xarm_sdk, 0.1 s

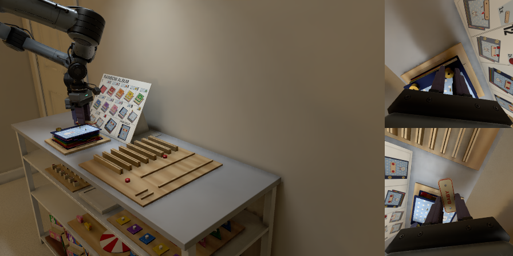R 382 -150 151, 0 0 -100, -87 -50 0, 30. L 459 72 73, 0 0 -100, 77 -64 0, 22. Base. Camera -175 -1346 555, 67 66 -34, 70 -71 -1
right.set_servo_cartesian([382.5, -150.0, 150.8, 180.0, 0.1, -60.1])
right.set_gripper_position(274)
left.set_servo_cartesian([458.8, 71.9, 72.9, -180.0, -0.1, 50.3])
left.set_gripper_position(196)
base.move(0.0, 0.0, 0.0)

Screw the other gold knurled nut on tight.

right.set_servo_cartesian([381.8, -150.1, 150.7, 180.0, 0.1, -60.1])
right.set_gripper_position(248)
left.set_servo_cartesian([457.9, 71.3, 72.9, -180.0, -0.1, 25.0])
left.set_gripper_position(163)
base.move(0.0, -0.2, 0.0)
